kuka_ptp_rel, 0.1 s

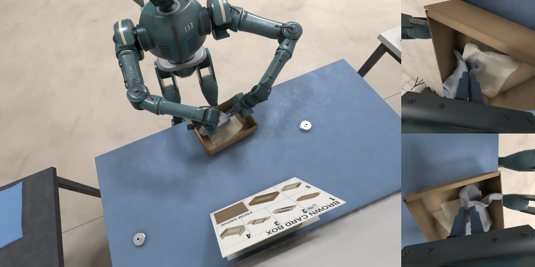R joints 87 -1 -95 61 -78 96 137, 459 33 874, -28 -7 -96, -92 -25 29, 10. L joints 78 59 -93 105 115 -61 -34, 406 156 855, -14 -59 -79, 91 24 -34, 4. Torso joints 347. Base. Camera 907 -5 1776, -43 0 -90, 23 97 -11

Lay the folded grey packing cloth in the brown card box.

R: PTP_REL {A1 -0.45, A2 -0.99, A3 -0.25, A4 -2.37, A5 -0.42, A6 -0.34, A7 -1.45}
R: GRIP(5.2)
L: PTP_REL {A1 -0.21, A2 -0.62, A3 -0.01, A4 -1.24, A5 -0.32, A6 -0.16, A7 -0.53}
L: GRIP(0.0)
